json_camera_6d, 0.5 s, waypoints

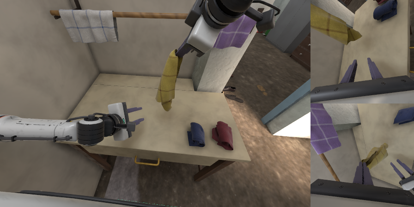R 87 -172 388, -19 1 98, -43 90 -9, 2. L -73 51 550, 38 -9 92, 18 98 2, 41. Base. Head 6 49. Camera 1357, 0 -66 -75
{"right": {"position": [0.087, -0.172, 0.388], "rotation": [0.884, 0.438, 0.164, -0.428, 0.899, -0.093], "gripper": 0.002}, "left": {"position": [-0.073, 0.051, 0.550], "rotation": [0.908, -0.157, -0.388, 0.178, 0.984, 0.018], "gripper": 0.041}, "base": [0.000, 0.000, 0.000], "head": [0.099, 0.850]}

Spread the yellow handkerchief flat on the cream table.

{"right": {"position": [0.080, -0.185, 0.390], "rotation": [0.678, 0.725, 0.120, -0.709, 0.689, -0.152], "gripper": 0.005}, "left": {"position": [-0.057, 0.040, 0.534], "rotation": [0.814, -0.365, -0.451, 0.413, 0.911, 0.009], "gripper": 0.041}, "base": [0.000, 0.000, 0.000], "head": [0.099, 0.849]}
